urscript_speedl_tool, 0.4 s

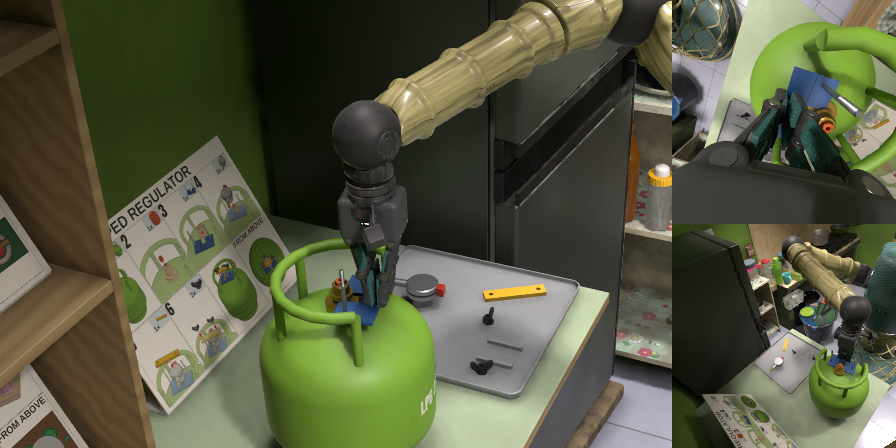R -6 876 1243, 1 100 0, -96 1 29, 6. Camera 1167, -4 53 85, 100 7 0

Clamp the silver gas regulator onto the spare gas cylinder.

speedl(in_tool([0.000, 0.026, 0.000, 0.00, 0.00, 0.00]), a=5)
rq_move(255)
